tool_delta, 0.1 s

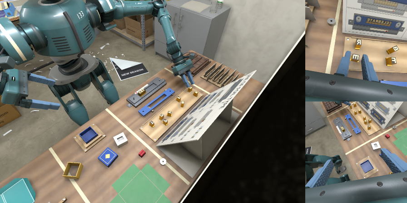R -326 394 369, 65 67 34, 46 0 -89, 110. L 206 627 662, 45 71 -55, -78 0 -63, 26. Base. Camera 1534, 0 76 65, 100 0 0

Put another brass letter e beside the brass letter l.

R500500500 L486501514499501500500 B500500500
